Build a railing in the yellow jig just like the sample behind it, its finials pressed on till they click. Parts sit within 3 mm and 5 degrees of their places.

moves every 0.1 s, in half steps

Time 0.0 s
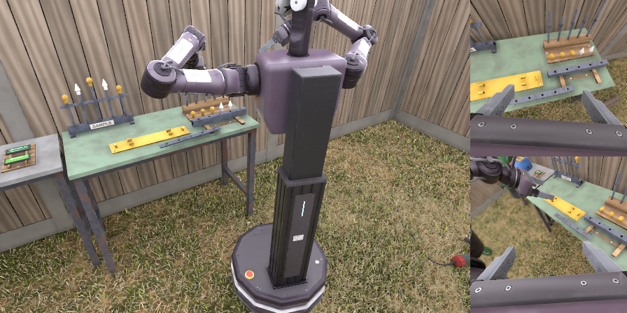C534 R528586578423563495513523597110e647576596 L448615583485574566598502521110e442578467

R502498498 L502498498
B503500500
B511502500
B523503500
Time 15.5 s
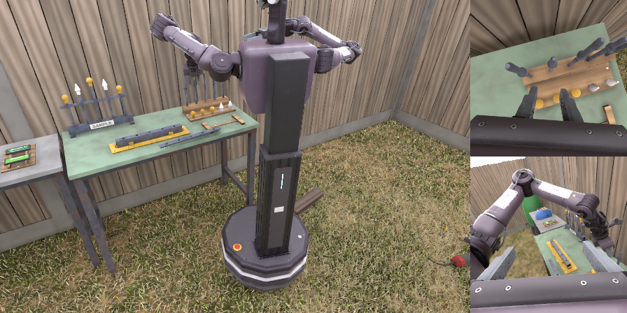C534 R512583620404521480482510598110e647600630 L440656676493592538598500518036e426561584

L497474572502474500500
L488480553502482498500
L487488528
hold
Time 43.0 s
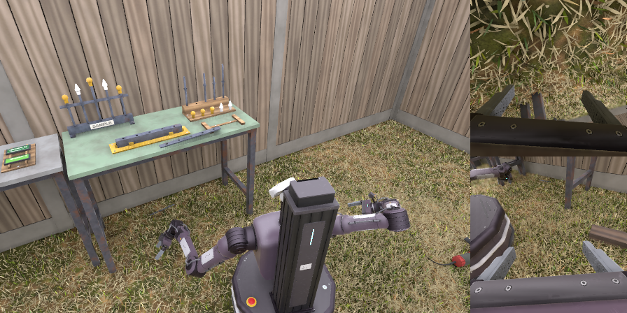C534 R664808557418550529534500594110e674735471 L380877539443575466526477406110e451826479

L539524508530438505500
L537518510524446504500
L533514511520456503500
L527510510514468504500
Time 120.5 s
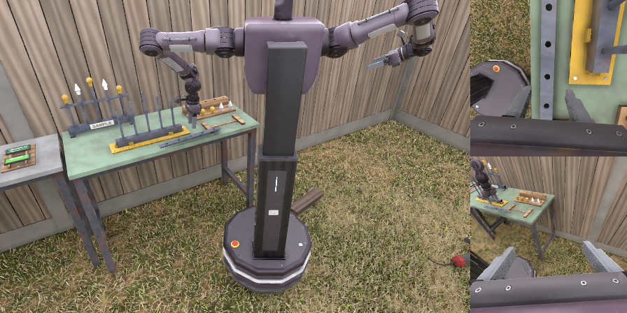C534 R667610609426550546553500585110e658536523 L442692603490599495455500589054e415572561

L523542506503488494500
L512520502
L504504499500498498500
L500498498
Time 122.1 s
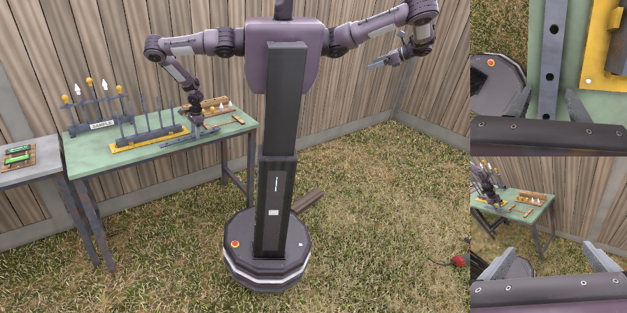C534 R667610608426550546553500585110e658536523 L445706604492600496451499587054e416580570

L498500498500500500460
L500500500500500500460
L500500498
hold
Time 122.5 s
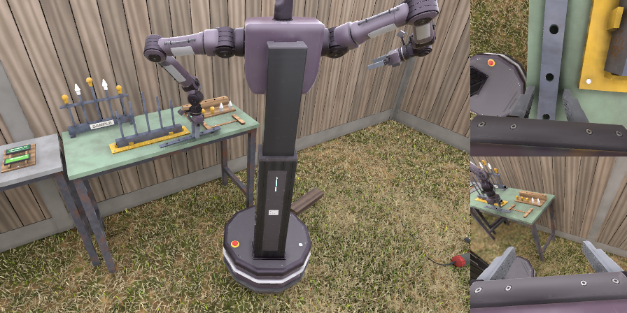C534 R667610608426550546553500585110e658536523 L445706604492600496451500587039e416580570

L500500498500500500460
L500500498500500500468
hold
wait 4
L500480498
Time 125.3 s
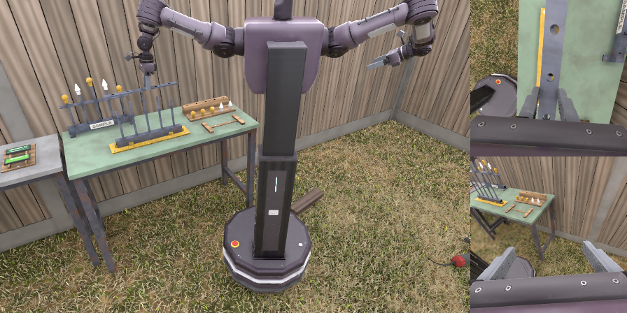C534 R666609609427550546553500585110e658536523 L389636603489599494451500587029e425541543

hold
L501494494
hold
L502498498
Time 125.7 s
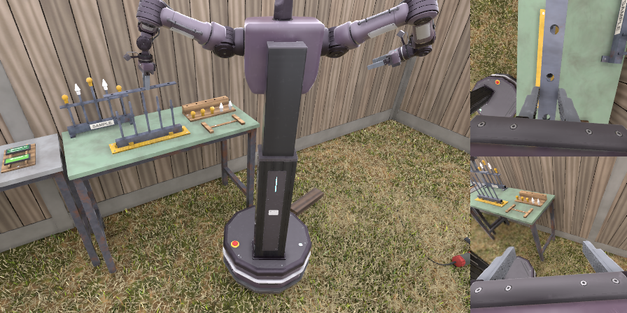C534 R666609608427550546553500585110e658536523 L389636602488599494451500587029e424541543

L502508498497500504500
L503518496
L503522496
L500524498
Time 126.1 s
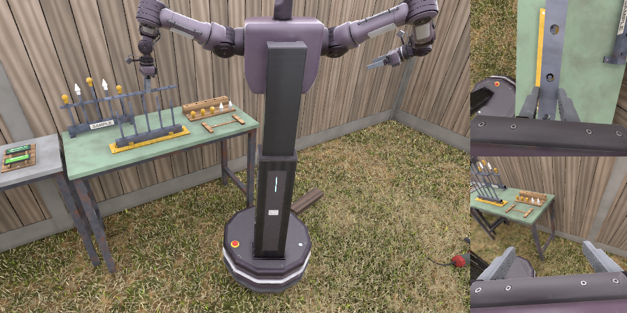C534 R666609608427550546553500585110e658536523 L389641602487599493451500587029e424542544

L500528498
L502530498
L503532496
L502532498
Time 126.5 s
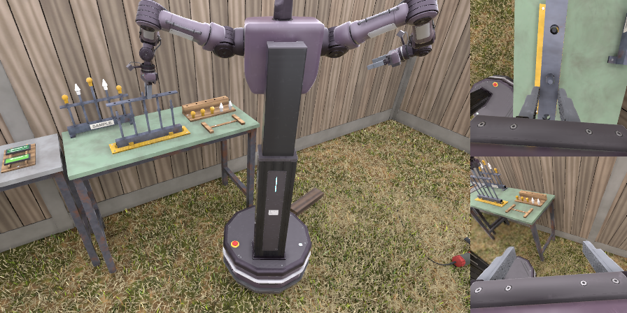C534 R666609608427550546553500585110e658536523 L389649602487599493451500587029e422545546

L500532498
L501532496
L503534496
L500532498
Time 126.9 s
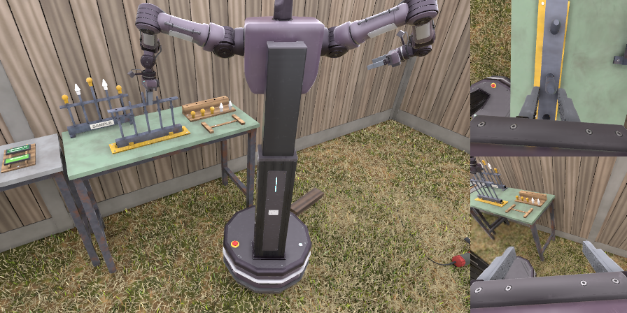C534 R666609608427550546553500585110e658536523 L389657602487599493451500587029e420548549

L500532498
L503532496
L502530498
L500524498
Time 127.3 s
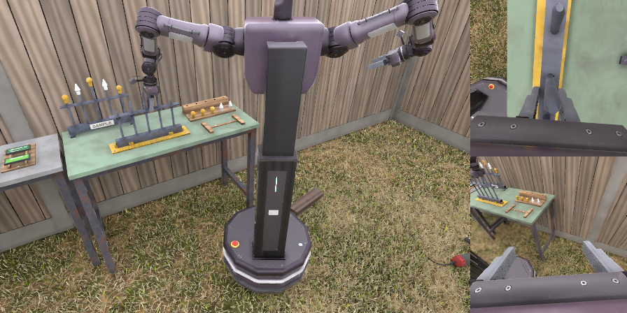C534 R666609608427550546553500585110e658536523 L389665602487599493451500587029e419551551

L500510498
L503500496
hold
hold
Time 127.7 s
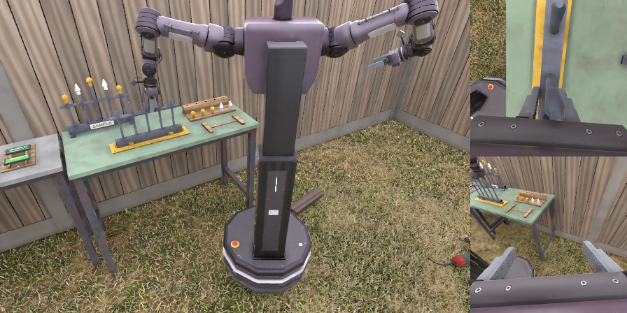C534 R666610608427550546553500585110e658536523 L389667602487599493451500587029e418552552

hold
L500500498500500500524
hold
hold
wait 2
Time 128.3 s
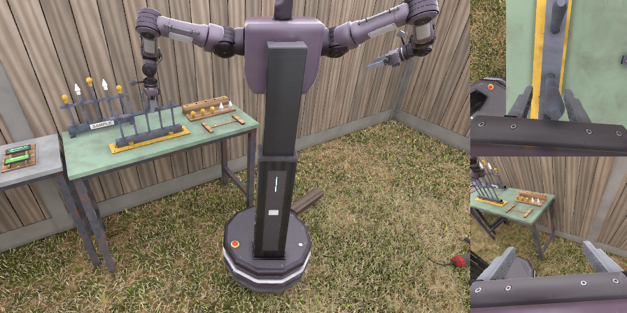C534 R666610608426550546553500585110e658536523 L389667602487599493451500587053e418552552

hold
L500486498
L500464498
L500440498
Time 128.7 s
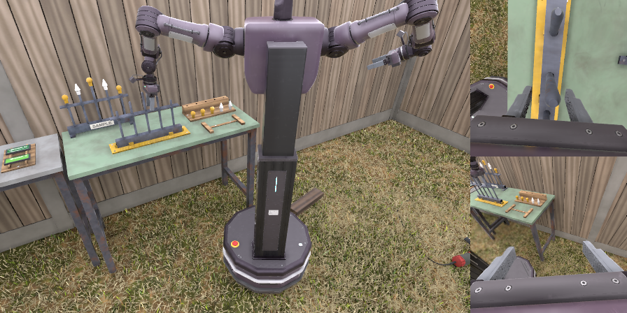C534 R666610608426550546553500585110e658536523 L389661602487599493451500587053e419550551

L501422496
L505418505500504502500
L511428520500514502500
L520450538502524502500
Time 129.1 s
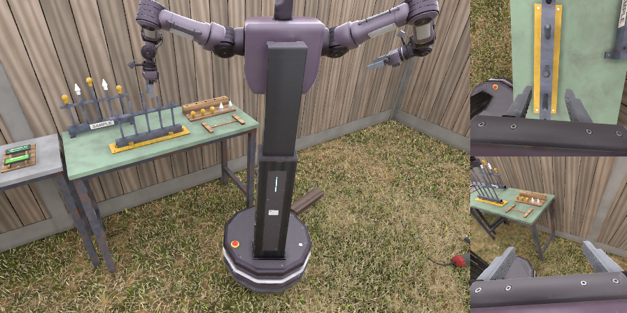C534 R667610608426550546553500585110e658536523 L391645605485599494458499591053e422544547

L530474555501532504500
L535492562501536506500
L535504560501536506500e486528524
L536516556501536504500
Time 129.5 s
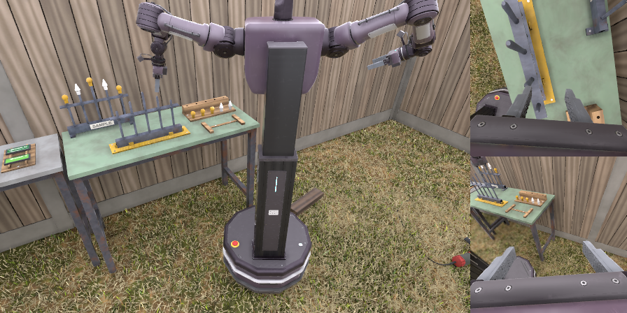C534 R667610608426550546553500585110e658536523 L398644617481598499481497598053e420547551

L537528550501536504500
L538538544503536507500
L536546540503536507500
L536550540501536504500
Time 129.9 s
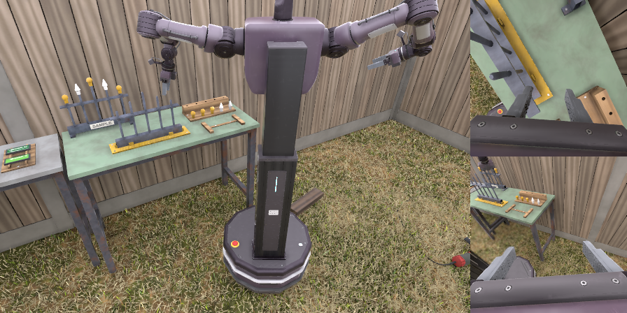C534 R666610608426550546553500585110e658536523 L406652628477597506509496600053e417554557

L538552540501536504500
L536552540503536507500
L536550540503536507500
L538550540503536505500
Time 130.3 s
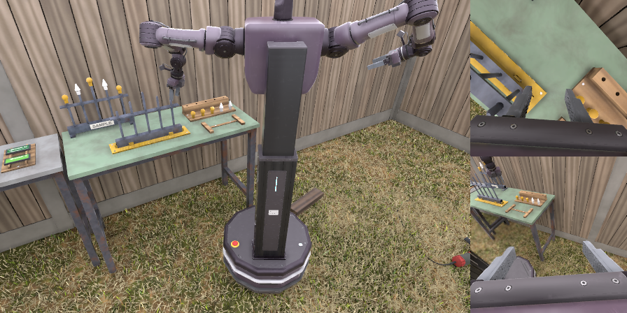C534 R666610608426550546553500585110e658536523 L415665639476596514540496592053e416565563

L538550540501536504500
L536552540501536506500
L538552540503536507500
L538550540503536505500
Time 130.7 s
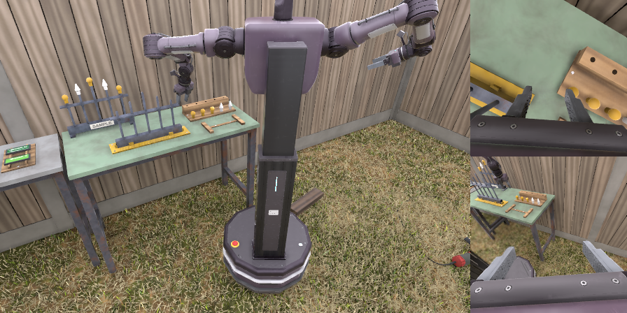C534 R666610608426550546553500585110e658536523 L423675647477595521561497579053e416578569

L538550540503536505500
L538550538503536505500
L538550538501536504500
L531542533501532504500
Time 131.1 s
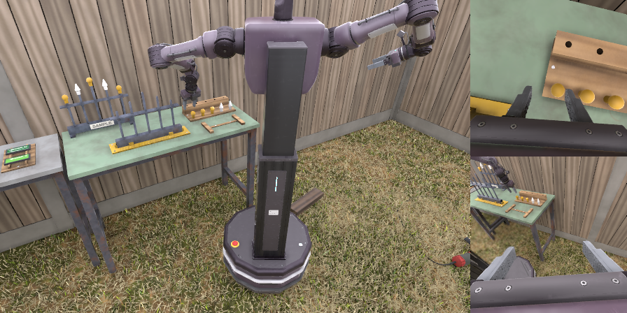C534 R667610608426550546553500585110e658536523 L432688657481594529582499557053e418590574

L524532526501524504500
L516518515502514502500
L507506505
hold
hold
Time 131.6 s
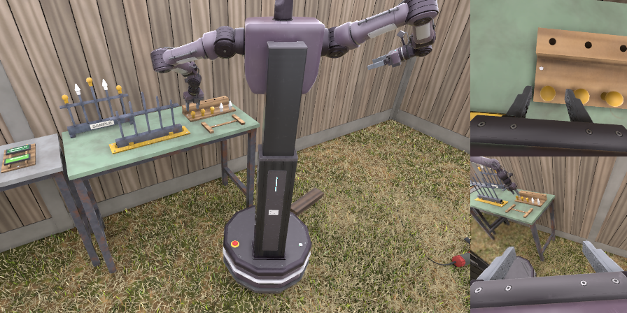C534 R667610608426550546553500585110e658536523 L435692660482593531587500549053e420594576

hold
hold
L498520498
L498540498
L500544498
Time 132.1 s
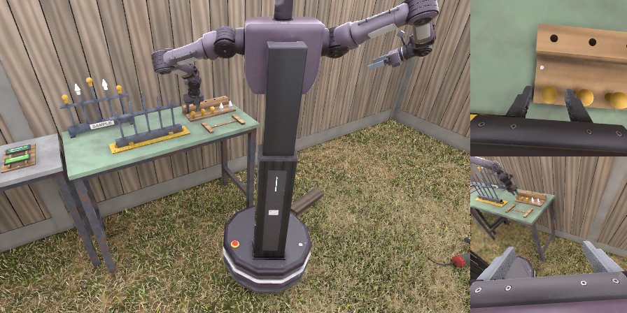C534 R667610608426550546553500585110e658536523 L435696660482593531587500549053e421597576

L500536498
L500522498
hold
hold
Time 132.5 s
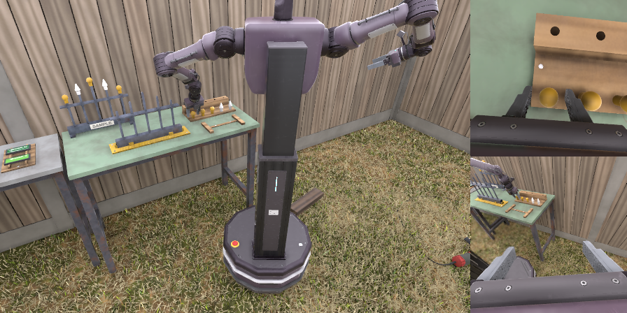C534 R667610608426550546553500585110e658536523 L435702661482593531587500549053e422599577

L501498496500500500460
L498498498500500500460
L498500498500500500460
hold
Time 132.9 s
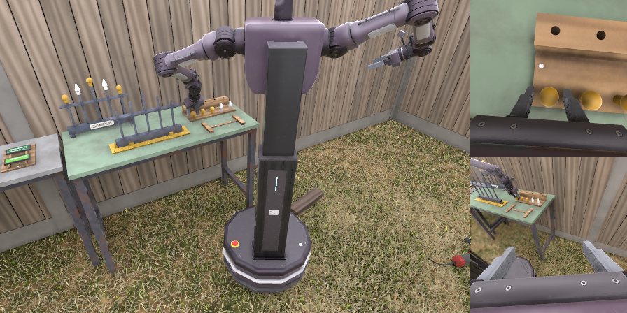C534 R667610608426550546553500585110e658536523 L435702660482593531587500549039e422599577

L500498498502500500460
hold
hold
hold
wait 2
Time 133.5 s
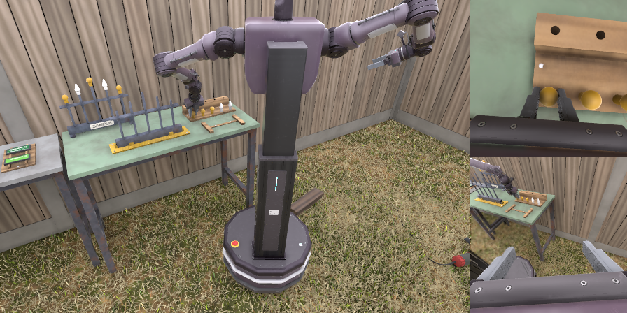C534 R667610608426550546553500585110e658536523 L435702660482593532587500549027e422599577

L498478498
L495456495
L476442482500494500500
L456434469498486500500
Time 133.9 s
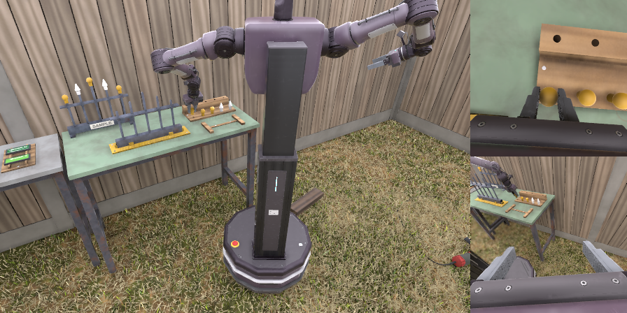C534 R667610608426550546553500585110e658536523 L433694659481593531586500551027e419593575

L440434456498482500500
L433438451500480500500
L431442451500478500500
L429440450500478500500
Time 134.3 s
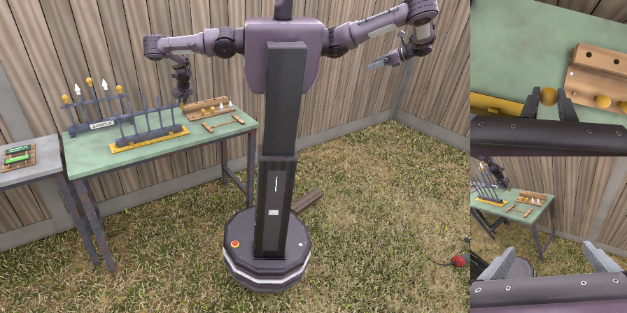C534 R666610608426549546553500585110e658536523 L418680649477593528577500564027e416576568

L431440451500480500500
L431442449500480500500
L429444448500478500500
L429446446500478500500e513436470
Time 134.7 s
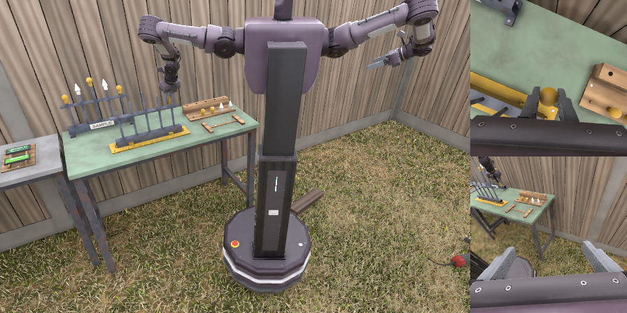C534 R666610608426550546553500585110e658536523 L403667638473593524566500575027e417557561

L428450444500478500500e515444470
L426452442500478500500e517450470
L424456440500480500500
L425462438500480500500
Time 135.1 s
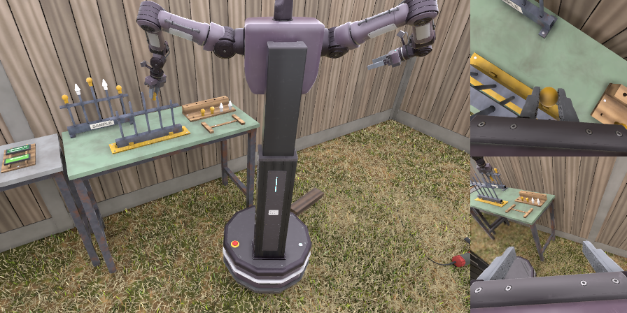C534 R666610608426550546553500585110e658536523 L386656625469593519553500585027e420546554

L425466436500478500500
L427470434500478500500
L429476426500478502500
L434482421500478502500
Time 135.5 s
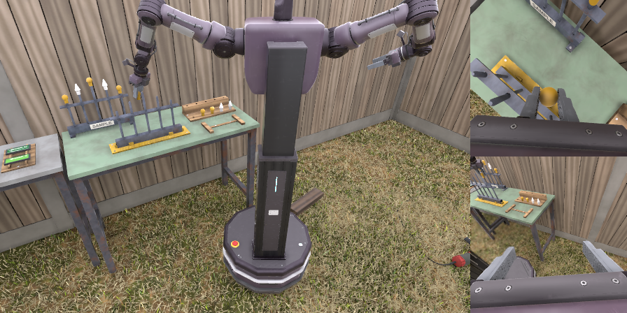C534 R666610608426550546553500585110e658536523 L372650613467593514539500592027e424539550

L438490417500478500500
L443496414500478500500
L451500413500480500500
L458504417500482502500
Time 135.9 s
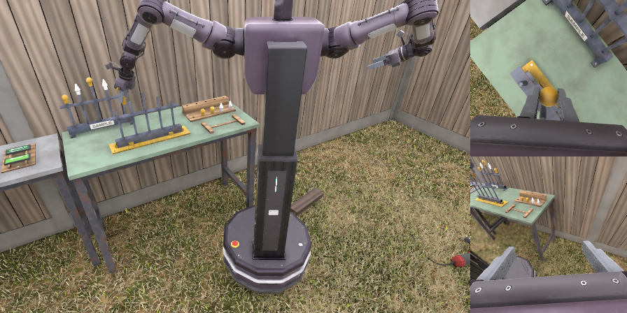C534 R666609608426550546553500585110e658536523 L358649594465593508523500597027e425538546

L468504434500486502500
L480504458500490500500
L491500478
L499500494
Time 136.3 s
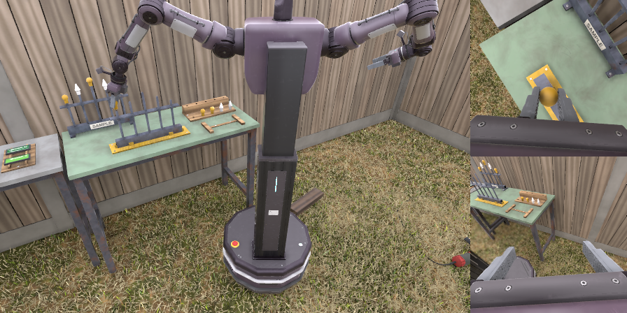C534 R666609608426550546553500585110e658536523 L352650582464593505514500599027e426538545

hold
hold
L502508500
L502516500
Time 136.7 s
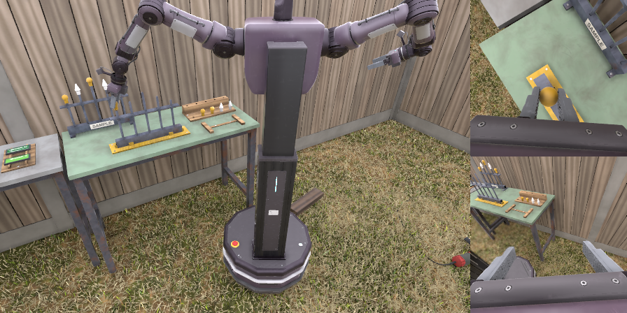C534 R666610608426550546553500585110e658536523 L352651582464593505514500599027e425538545

L500520500
L500520500
L500520498
L502518498
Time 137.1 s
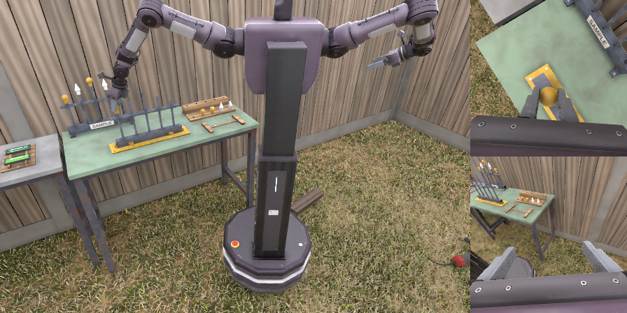C534 R666609608426550546553500585110e658536523 L352656582464593505514500599027e424541546

L502510500
hold
hold
hold
L500500498500500500525
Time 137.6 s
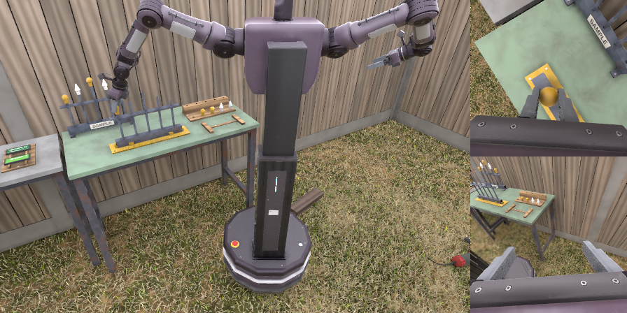C534 R666610608426550546553500585110e658536523 L352657582464593505514500599027e423542547

hold
hold
hold
hold
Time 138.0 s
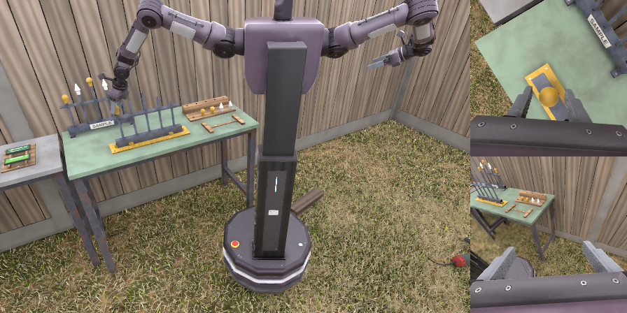C534 R666609608426550546553500585110e658536523 L352657582464593505514500599052e423542547

hold
L500494500
L500476500
L504454501
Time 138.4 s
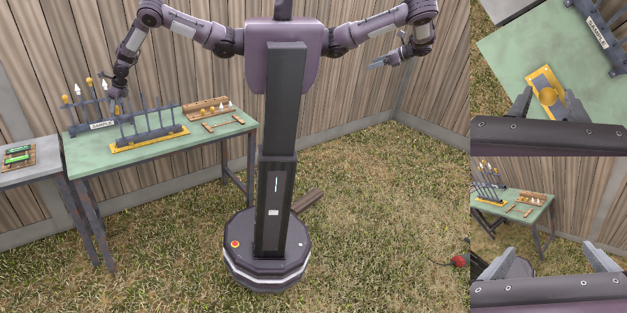C534 R666609608427550546553500585110e658536523 L352654582464593505514500599052e424541546

L518440517500506500500
L532438541500512500500e518470487
L547454564500518500500
L558474582500524500500
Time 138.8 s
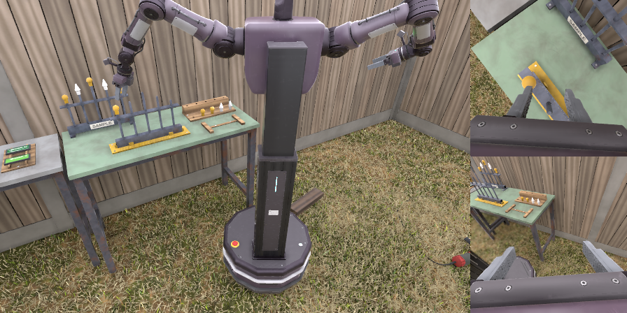C534 R667610608427550546553500585110e658536523 L360642593464593509525500597052e428534544

L566494585500526500500
L572508584500528498500
L575520577500528498500
L576530573500526500500
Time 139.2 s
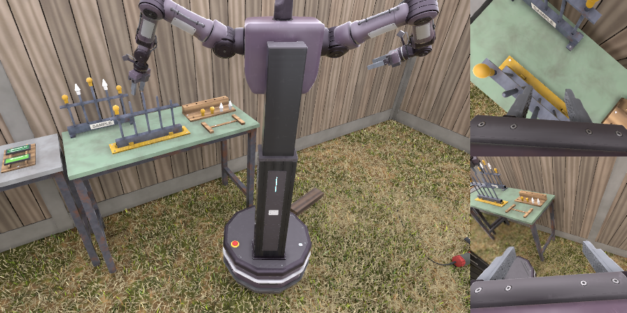C534 R666610608426550546553500585110e658536523 L376645612467593516544500590052e427534547

L576534571502526500500
L576534569502526500500
L578536569500526500500
L579536567500526500500
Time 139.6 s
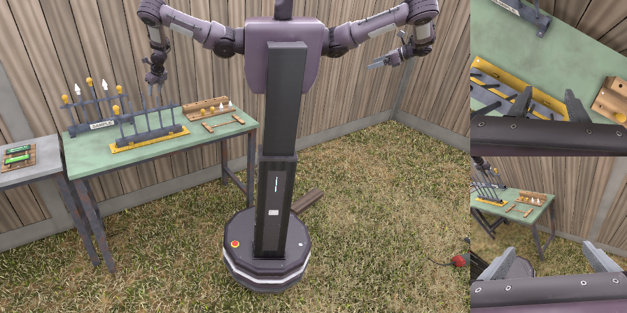C534 R666610608426550546553500585110e658536523 L391652626470593521559500580052e422541553

L579536567500526500500
L579534565500526500500
L579534563502526500500
L581534561502528500500
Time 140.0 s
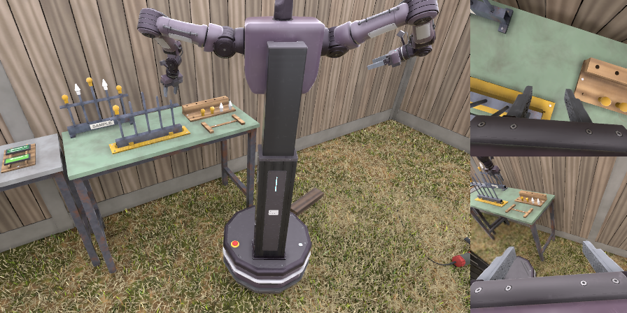C534 R666610608426550546553500585110e658536523 L411661643476593528576500565052e418553561

L583536562500528498500
L584536560500526498500
L584534560500526500500
L586534558502526500500
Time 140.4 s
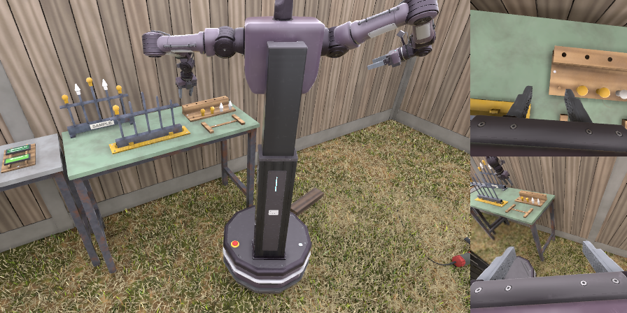C534 R666610608426550546553500585110e658536523 L430669657483593532588500547052e416575568

L589536554502526500500
L589534552500526500500
L591534551500526500500
L591536551502526500500
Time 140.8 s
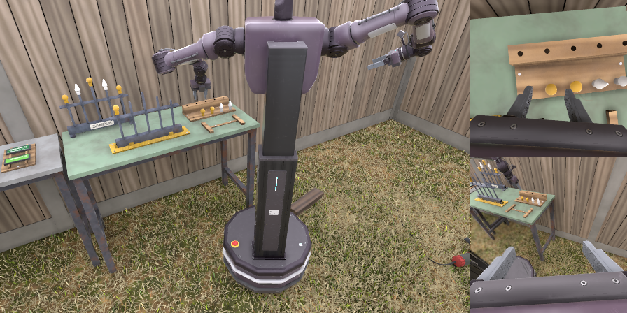C534 R667610608426550546553500585110e658536523 L447677667489593535595500531052e421597578

L591536551502526500500
L589534550500526500500
L588532548500526500500
L582530545502524500500
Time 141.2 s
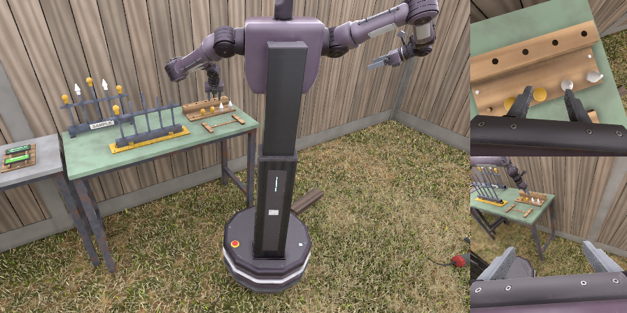C534 R667610608426550546553500585110e658536523 L468685679496593536599500511052e432610589

L563524534502518500500
L541516521500512500500
L519506509500506498500
hold
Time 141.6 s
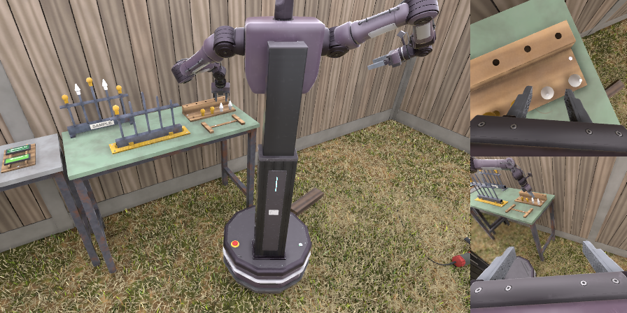C534 R667610608426549546553500585110e658536523 L478689685499593537600500501052e438614595

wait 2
L498500498
hold
L498500498
L496500497
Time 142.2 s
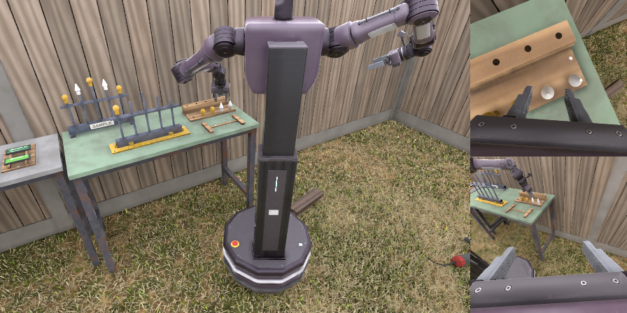C534 R667610608426549546553500585110e658536523 L478689685500593537600500501052e438614595

hold
L498500498
hold
hold
L498516498
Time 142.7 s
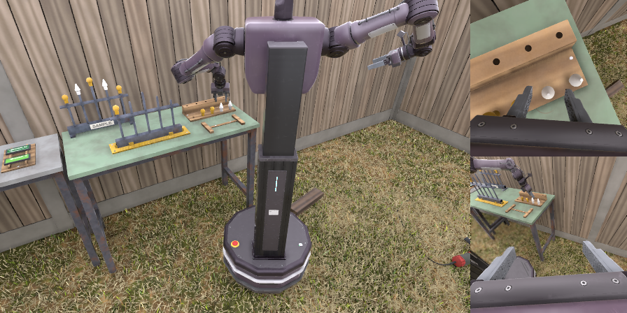C534 R667610608426549546553500585110e658536523 L478689684500593537600500501052e438614595

L498534498
L499548496
L498550498
L500546498
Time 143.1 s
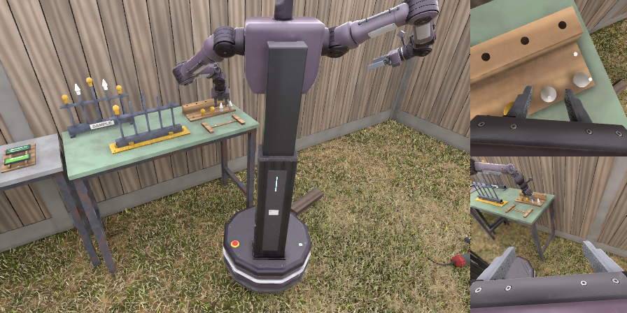C534 R667610608426549546553500585110e658536523 L478697684500593537600500501052e440616595

L498534498
L498518498
hold
hold
L498498498500500500460
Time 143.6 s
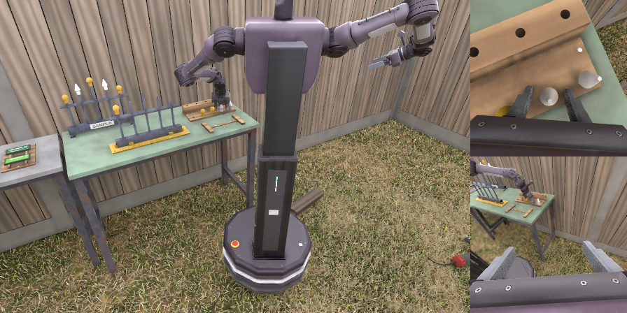C534 R667610608426549546553500585110e658536523 L478704684500593537600500501052e441617595

L498498498500500500460
L498498500500500500460
hold
L498498498500500500460
L500498498500500500469
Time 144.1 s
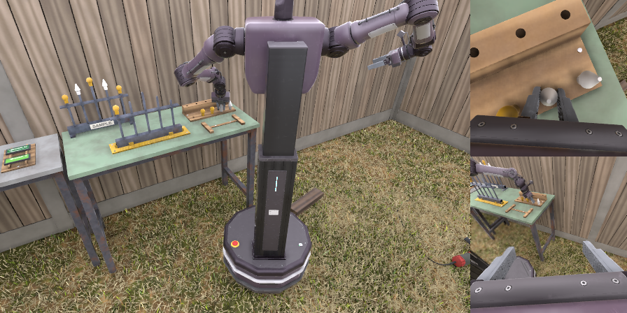C534 R667610608426549546553500585110e658536523 L478703684499593537600500501026e441617595

hold
hold
hold
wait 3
L496476497
